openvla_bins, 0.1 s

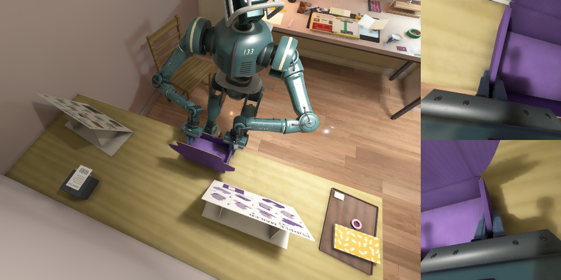R -123 31 1076, -22 87 44, -92 -33 20, 10. L 118 67 1046, -10 69 71, -93 -33 18, 9. Base. Camera 1007, -2 -45 -89

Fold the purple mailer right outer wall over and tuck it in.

128 130 131 128 128 128 17 128 128 128 128 128 128 0 128 128 128
